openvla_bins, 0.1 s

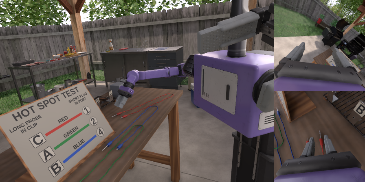R -113 89 1180, -45 88 -17, -64 -19 74, 34. L 101 -30 195, -94 34 -5, -26 -62 74, 94. Base. Camera 515, -9 -94 -32

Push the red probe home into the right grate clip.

128 134 131 128 128 128 92 128 128 128 128 128 128 255 128 128 128
